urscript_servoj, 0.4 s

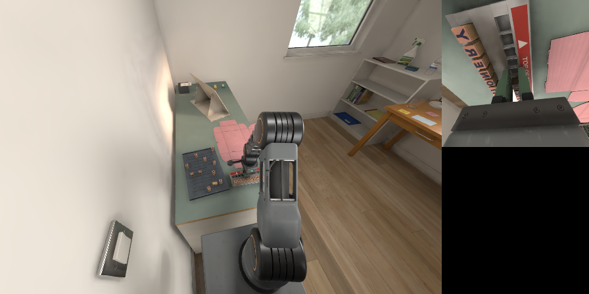R joints 13 38 114 0 28 -104, 463 -91 36, 0 0 -100, 100 1 0, 14. Torso joints 517. Base. Head -11 46. Camera 19 150 746, 68 -14 -72, -20 -98 0
servoj([0.2227, 0.6683, 1.9817, 0.0030, 0.4883, -1.8085])
rq_move(217)
set_torso([0.517])
set_base([0.000, 0.000, 0.0000])
set_head([-0.2006, 0.7996])

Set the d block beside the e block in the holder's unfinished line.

servoj([0.2229, 0.6685, 1.9828, 0.0035, 0.4899, -1.8086])
rq_move(176)
set_base([0.000, 0.000, 0.0004])
set_head([-0.2018, 0.7984])
